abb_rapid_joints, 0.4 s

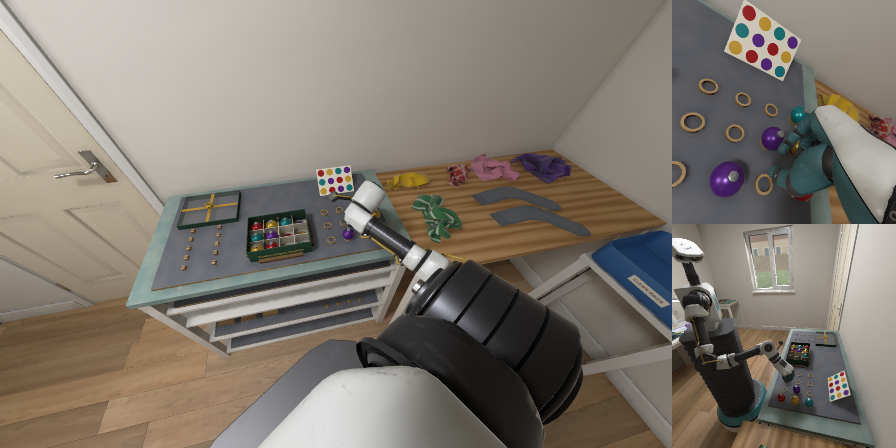R joints -3 41 101 10 -74 58, 417 -505 100, 0 0 -100, 67 -75 0, 8, tips 15 31 124, 15 63 126, 6 43 74, -10 40 66, -21 39 59. Torso joints 447. Base. Head -42 49. Camera 49 -58 717, 49 -44 -75, -67 -74 0
MoveAbsJ [-2.8,40.9,100.8,9.8,-74.4,58.3], vmax, fine, tool0;
g_MoveTo 7.8;
Set_thumb [15.0,30.6,124.4];
Set_index [15.1,63.5,125.8];
Set_middle [6.3,43.3,74.1];
Set_ring [-9.8,40.2,65.9];
Set_little [-21.1,39.1,59.2];
Set_torso [447.5];
Set_base [0.0,0.0,0.0];
Set_head [-41.9,48.8];

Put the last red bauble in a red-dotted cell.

MoveAbsJ [-10.7,49.9,101.8,12.0,-78.8,79.7], vmax, fine, tool0;
g_MoveTo 8.1;
Set_thumb [15.2,30.7,124.5];
Set_index [15.7,63.5,125.8];
Set_middle [6.2,43.4,74.3];
Set_ring [-9.9,40.2,65.2];
Set_little [-20.6,38.7,59.5];
Set_base [0.1,0.0,0.0];
